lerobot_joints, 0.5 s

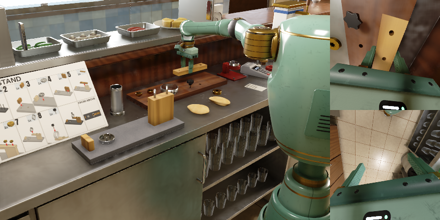R joints 4 137 5 126 154 -78 63, 335 -340 1183, 0 0 -100, 22 98 0, 110. L joints 93 7 101 55 57 97 48, 517 546 987, 0 -1 -100, 66 75 -1, 45. Torso joints 380. Base. Camera -1147 356 1557, 89 16 -43, 18 -98 1
{"right_j1.pos": 3.6, "right_j2.pos": 137.2, "right_j3.pos": 4.6, "right_j4.pos": 125.5, "right_j5.pos": 154.2, "right_j6.pos": -78.2, "right_j7.pos": 63.5, "right_grip.pos": 100, "left_j1.pos": 92.8, "left_j2.pos": 7.4, "left_j3.pos": 100.6, "left_j4.pos": 54.7, "left_j5.pos": 56.8, "left_j6.pos": 96.7, "left_j7.pos": 47.5, "left_grip.pos": 41, "t1.pos": 379.9, "forward.pos": 0.0, "left.pos": 0.0, "turn_left.pos": 0.0}

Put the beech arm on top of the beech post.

{"right_j1.pos": 3.7, "right_j2.pos": 137.1, "right_j3.pos": 4.5, "right_j4.pos": 125.6, "right_j5.pos": 154.2, "right_j6.pos": -78.2, "right_j7.pos": 63.5, "right_grip.pos": 100, "left_j1.pos": 94.4, "left_j2.pos": 4.1, "left_j3.pos": 99.3, "left_j4.pos": 66.7, "left_j5.pos": 57.4, "left_j6.pos": 97.9, "left_j7.pos": 50.8, "left_grip.pos": 28, "t1.pos": 380.0, "forward.pos": 0.1, "left.pos": 0.0, "turn_left.pos": 0.0}
